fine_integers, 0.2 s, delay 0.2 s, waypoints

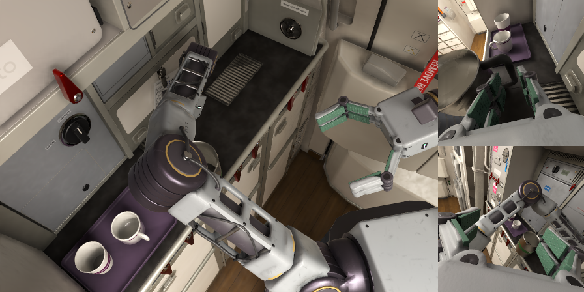R 189 225 425, -9 92 -37, 100 9 0, 112. L 451 512 122, -60 49 -64, 63 77 0, 35. Camera -32 418 906, 49 -3 -87, -16 -98 -6
18903,22460,42532,-14022,-15401,-9443,11190,45124,51173,12248,-7693,-21544,-3606,3456

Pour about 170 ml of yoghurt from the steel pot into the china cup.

18887,22449,42529,-13968,-15466,-9519,11194,42481,53447,9439,-7647,-21530,-3590,3458
